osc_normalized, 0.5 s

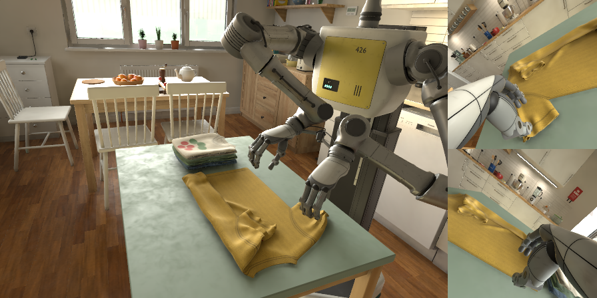R 441 -29 63, 29 -8 -95, 92 -25 30, 46, tips 14 20 134, 25 81 135, 6 82 135, -11 82 132. L 462 191 34, 1 0 -100, -99 -14 -1, 40, tips 14 -23 134, 25 -79 135, 7 -79 135, -12 -79 131. Camera 1066 560 489, -56 -72 -41, -80 59 5

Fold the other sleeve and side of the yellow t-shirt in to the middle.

[0.000, 0.000, 0.000, 0.000, 0.000, 0.000, 0.12, 0.000, 0.000, 0.000, 0.000, 0.000, 0.000, 0.000, 0.000, 0.000, 0.000, 0.000, 0.000, 0.002, -0.009, -0.002, -0.008, -0.012, 0.166, -0.03, -0.004, 0.034, 0.000, 0.000, -0.038, 0.002, -0.001, -0.034, 0.000, 0.000, -0.041, -0.002]
